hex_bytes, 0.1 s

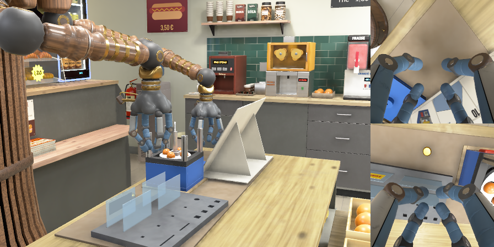R -107 302 1259, 0 100 1, 90 0 44, 26, tips 0 -23 179, 23 0 179, 0 22 179, -23 0 179. L 91 406 1795, 0 100 0, 41 0 91, 54, tips 0 36 179, 37 0 179, 0 -37 179, -36 0 179. Base. Camera 493, 0 18 98, 100 1 0

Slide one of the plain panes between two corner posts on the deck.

7927E98CF7FE809871DEC800800800800800800800800800800800800800800800800800800B98800800800800800800800800800800800800800800800
